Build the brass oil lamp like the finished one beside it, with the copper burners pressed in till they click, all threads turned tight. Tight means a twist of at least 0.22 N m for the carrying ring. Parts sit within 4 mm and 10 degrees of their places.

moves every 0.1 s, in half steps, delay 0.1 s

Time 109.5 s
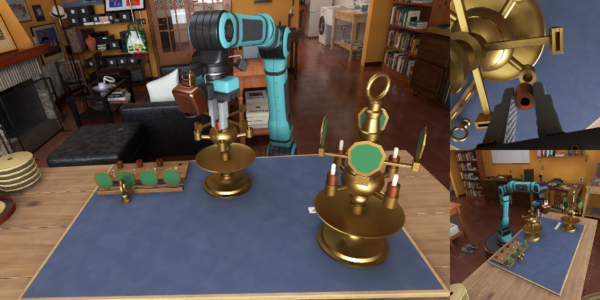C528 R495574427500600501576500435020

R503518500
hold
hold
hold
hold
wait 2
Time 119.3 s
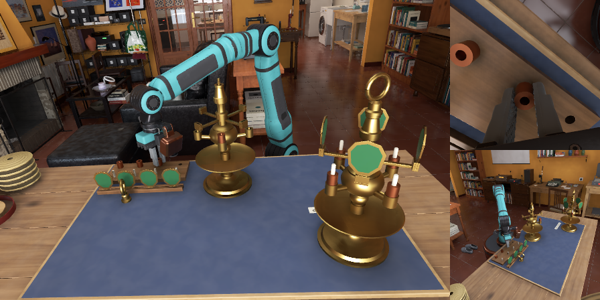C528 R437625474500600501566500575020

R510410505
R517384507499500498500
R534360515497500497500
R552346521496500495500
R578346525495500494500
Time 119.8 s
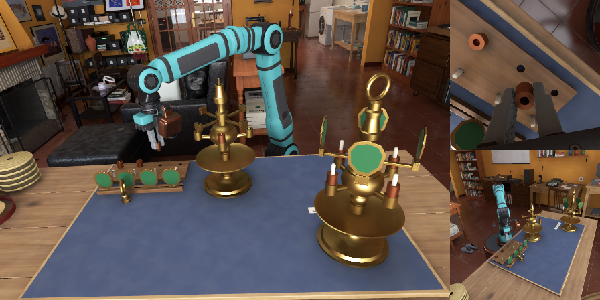C528 R439607475501600500566500576020

R599352526495498494500
R617364523
R632372518497498497500
R641380514497498497500
R645386510
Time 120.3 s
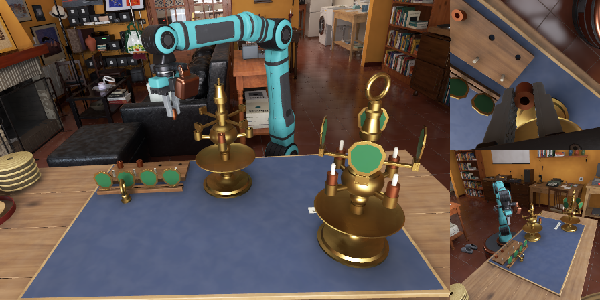C528 R456583479503600497565500576020

R650394501
R653398491
R653408470500498500500
R651420449501498502500
R643442419
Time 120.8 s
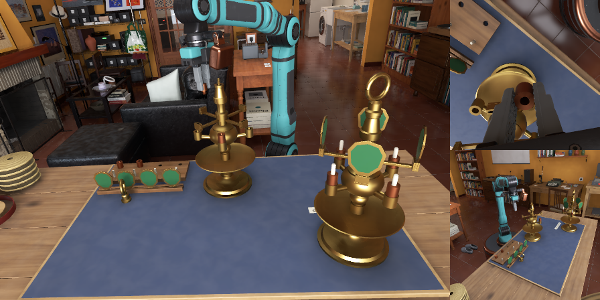C528 R486562478504600497564500577020

R632462393503500503500
R614492371504500502500
R601520362505500503500
R583556371
R567586390503502503500
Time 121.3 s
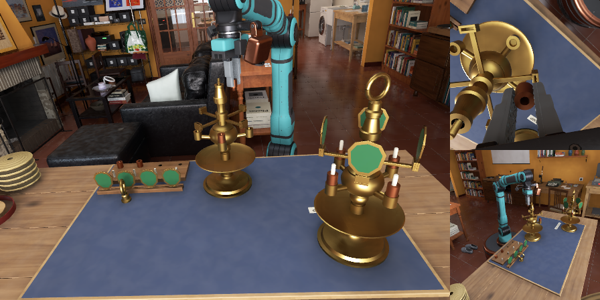C528 R508558457501600500564499577020

R545604423
R528606453
R515590477
R506566492
R502538499
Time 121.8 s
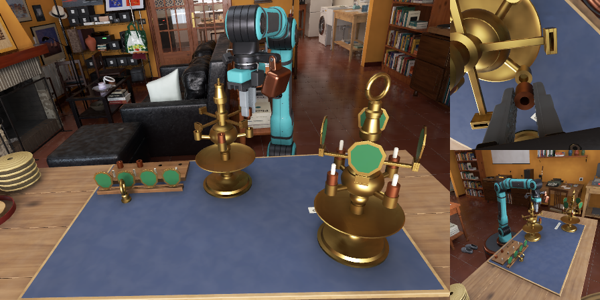C528 R515575445500600501565499576020

hold
hold
R501500502
hold
hold
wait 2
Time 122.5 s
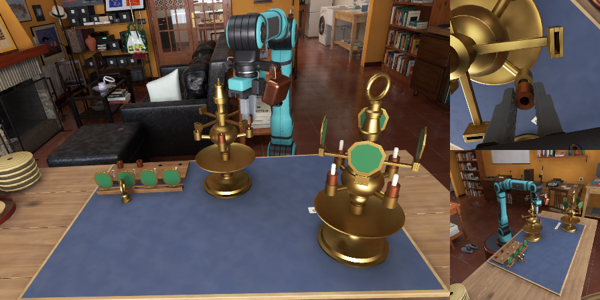C528 R515579444500600500565500576020

R500498503
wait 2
R498502501
R500506500
R500510500
R500512500
R501514502
R501516502
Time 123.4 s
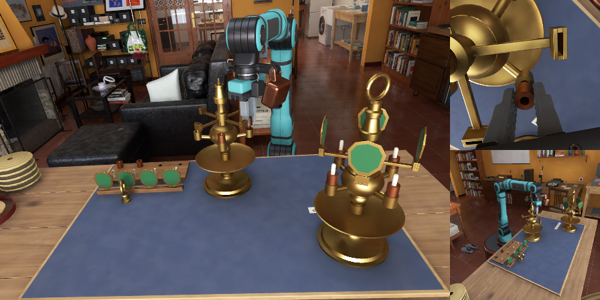C528 R515581444500600500565500576020

R501516502
R501512502
R500508503
hold
hold
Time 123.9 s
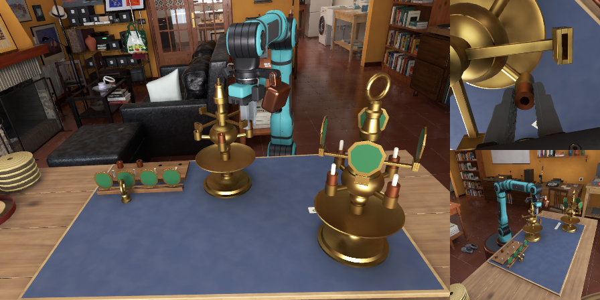C528 R515583444500600500565500576020

hold
R501506502501500502500
R501510502
R501516502
R501520502
R501522502
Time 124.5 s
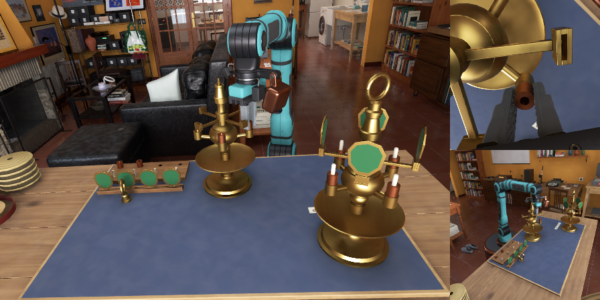C528 R515584444499600500565500576020

R501526502
R500526500
R500524500
R500516500
R501506502
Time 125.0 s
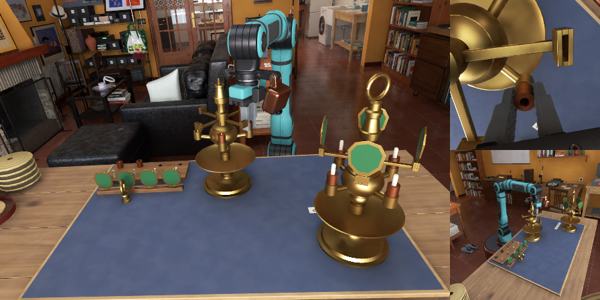C528 R515584444499600500565500576020

R501498502
R501492502
hold
R500492503500498500500
hold
hold
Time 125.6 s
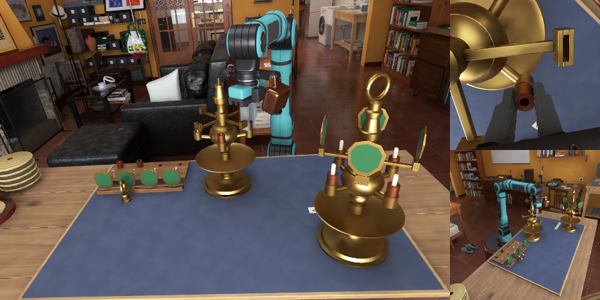C528 R515584444500600501565499576020

hold
R500494503498500501514
hold
R501494502
R501498502501500502500
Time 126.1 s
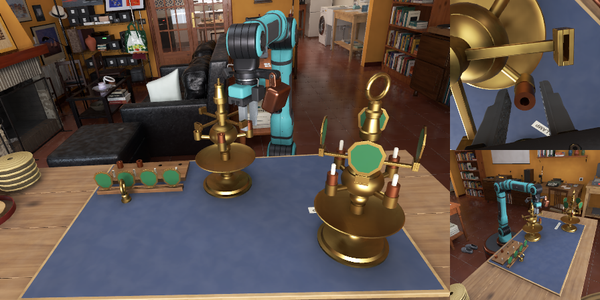C528 R515584444500600500564500577034

hold
hold
hold
R501484502
R501468502500500500508
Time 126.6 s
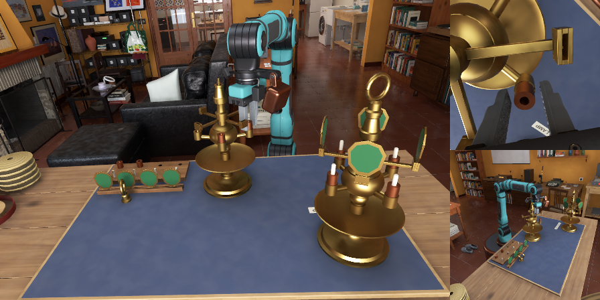C528 R515584444500600501564500577034

R501438504500502500500
R499408511499504498500
R494378534499512498500
R488358560499522498500
R478362588499534498500
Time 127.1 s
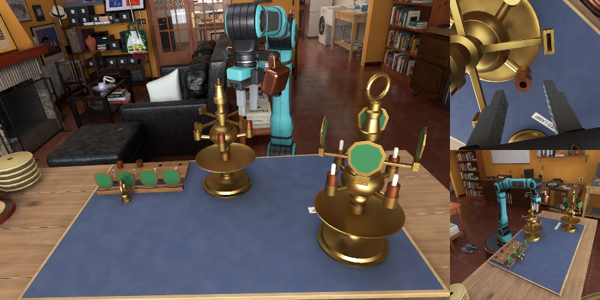C528 R515570446500600500566500575042

R466382607499546499500
R436418615500560500500
R405454613500572500500
R372492601500582500500
R351520588502588501500
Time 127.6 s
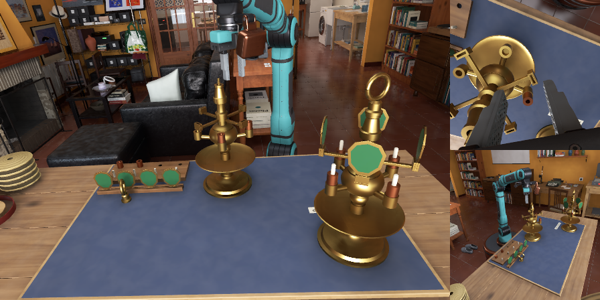C528 R505552465501600499587500548042

R337542574502590501500
R331558566501588503500
R328570556502586502500
R330580549502584502500
R332588539502580502500
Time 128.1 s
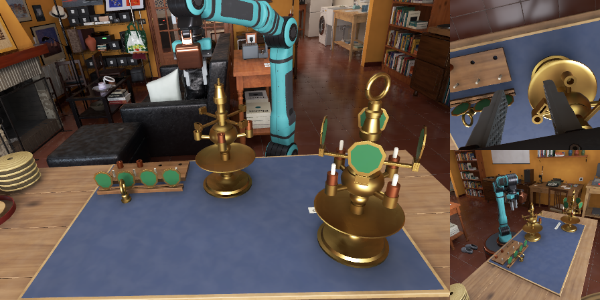C528 R478559477501600499600499499042

R336600529502576502500
R342612517500572502500
R351624507501566502500
R362634495501560502500
R374644482501554502500
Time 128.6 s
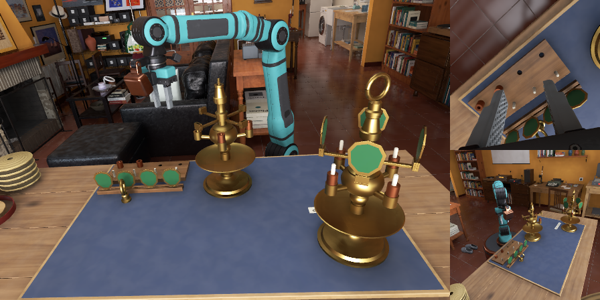C528 R445580482501600500586499449042

R385652475501548502500
R394654470500542503500
R410644469500536503500
R425628475500530503500
R449600482
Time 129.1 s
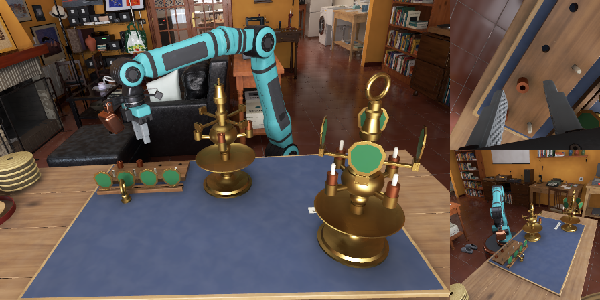C528 R424607477501600500567500426042

R468570488499512502500
R485542493499506502500
hold
hold
hold
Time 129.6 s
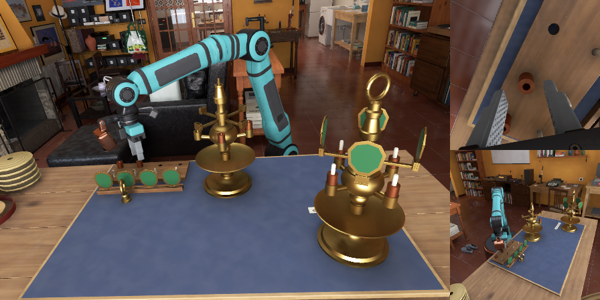C528 R419619475500600500561500421042

R502498501
hold
R502498501
R502506501
R503516500
R503530500
R503538500
R503538500500502500500
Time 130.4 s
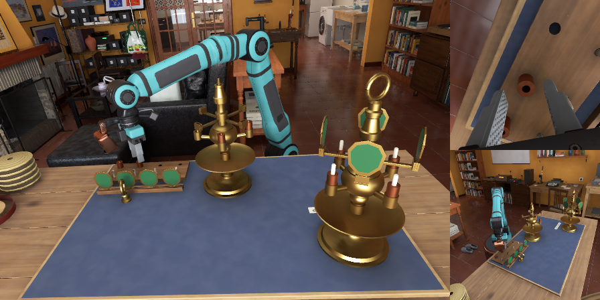C528 R418621475500600500561500421042

R504530501
R504518501
R503506502500500500500
R502500501
R502498501500500500460
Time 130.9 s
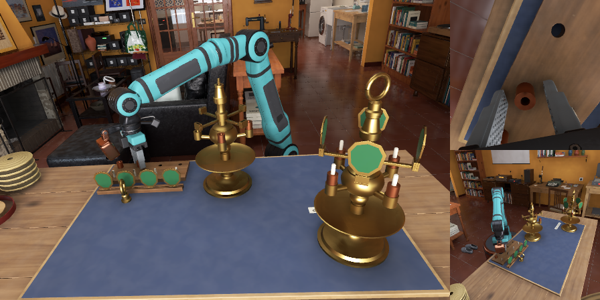C528 R419627475500600500560500420042

R502498501500500500460
R502498501500500500460
hold
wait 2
R502486501
R503474500
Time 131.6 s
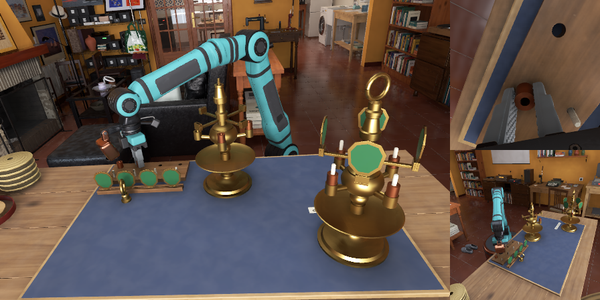C528 R419627475500600500561500420020

R504454501
R508436499500504500500
R520412490500514500500
R536394479500526500500
R558376466500542500500
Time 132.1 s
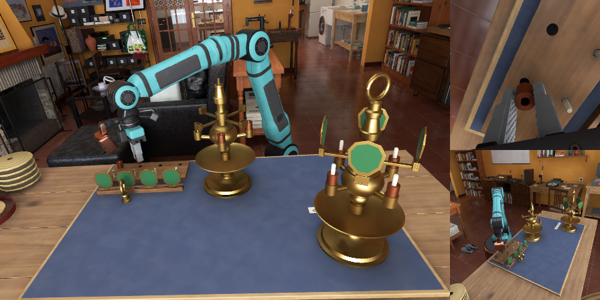C528 R419621475500600500560500420020

R577366456499554502500
R593362447499564502500
R606366442499568502500
R618374441500572500500
R625380441500574500500
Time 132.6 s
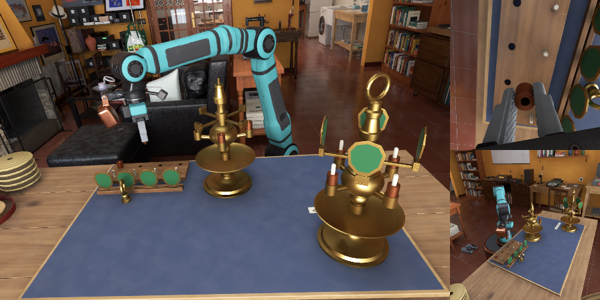C528 R432596466499600500530500405020

R631386442500574498500
R636392441500574498500
R637404443500574498500
R634418444498572500500
R623448448498566500500
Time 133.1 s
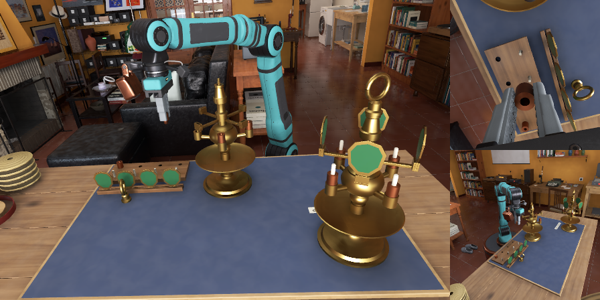C528 R456575455500600500483500401020

R608482456499556498500
R585520464499544498500
R563548475499532498500
R540554486
R522548494
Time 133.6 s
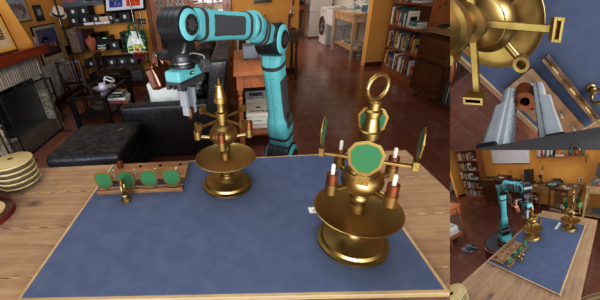C528 R475572447500600500449500414020

R509530499500504500500
hold
hold
hold
hold
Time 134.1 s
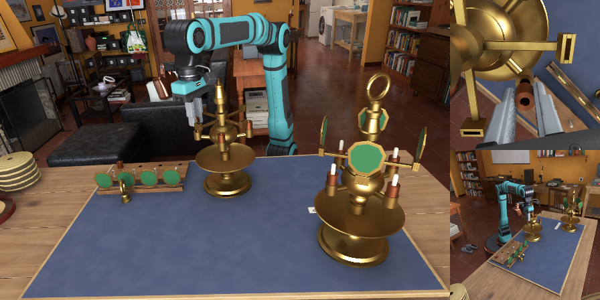C528 R478579446500600500446500416020

R503502501
R503508501
R501510502
R501512502
R501512502
R501514502
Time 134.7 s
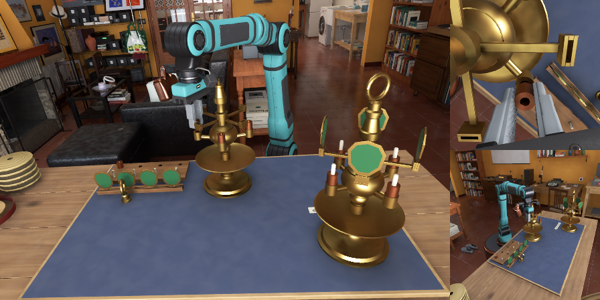C528 R477580446500600500446500416020

R503514501
R501514502
hold
hold
hold
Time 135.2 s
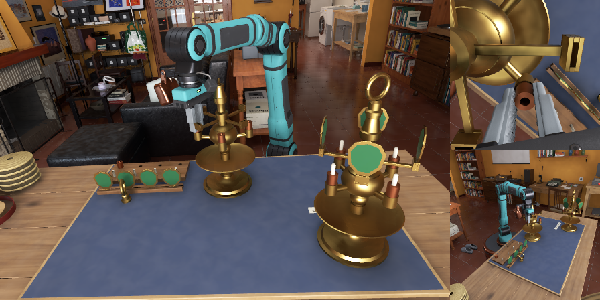C528 R477583446500600500446500416020

R503506501
R503510501
R503516501
R501518502
R501522502
R501524502
hold
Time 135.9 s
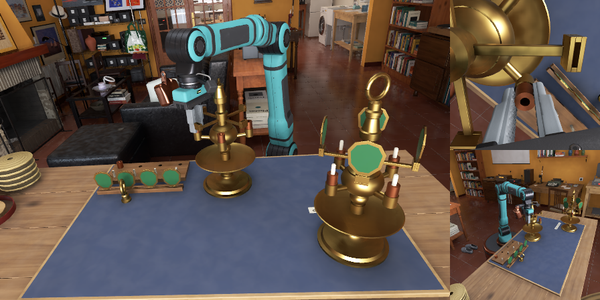C528 R477584446500600500446500416020

hold
R503516501
R503506501
R503500501
R503494501
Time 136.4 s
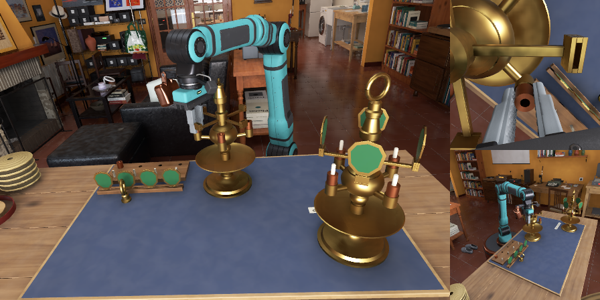C528 R477584446500600500446500416020

R501492502
hold
R502492503
hold
hold
